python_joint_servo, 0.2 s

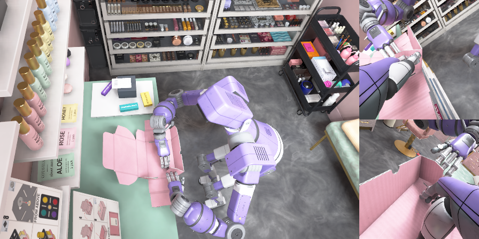R joints 80 31 -47 113 80 -83 -35, 431 -9 835, 5 3 -100, -15 99 2, 96, tips 16 -12 122, 21 106 124, 4 106 125, -13 107 122. L joints 55 50 -10 118 95 -96 -48, 400 206 851, -1 -3 -100, 0 100 -3, 27, tips 55 -104 74, 27 -143 97, 5 -150 107, -18 -144 98. Torso joints 323. Base. Camera 566 588 2180, -17 -51 -84, -98 18 8
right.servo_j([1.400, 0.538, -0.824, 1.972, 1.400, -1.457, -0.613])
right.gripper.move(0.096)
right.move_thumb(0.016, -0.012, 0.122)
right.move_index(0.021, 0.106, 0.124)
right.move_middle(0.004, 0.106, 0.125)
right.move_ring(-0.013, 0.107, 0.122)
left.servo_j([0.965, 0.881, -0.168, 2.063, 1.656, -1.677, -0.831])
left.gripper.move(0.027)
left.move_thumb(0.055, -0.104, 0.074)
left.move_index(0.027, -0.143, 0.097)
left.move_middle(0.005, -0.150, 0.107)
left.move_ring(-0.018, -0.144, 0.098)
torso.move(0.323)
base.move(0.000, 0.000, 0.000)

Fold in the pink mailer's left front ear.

right.servo_j([1.389, 0.537, -0.835, 1.964, 1.393, -1.455, -0.623])
right.gripper.move(0.088)
right.move_thumb(0.017, -0.008, 0.123)
right.move_index(0.022, 0.107, 0.124)
right.move_middle(0.005, 0.104, 0.126)
left.servo_j([1.010, 0.819, -0.261, 2.081, 1.569, -1.657, -0.779])
left.gripper.move(0.028)
left.move_thumb(0.056, -0.104, 0.074)
left.move_index(0.027, -0.143, 0.098)
left.move_middle(0.004, -0.154, 0.101)
left.move_ring(-0.018, -0.145, 0.098)
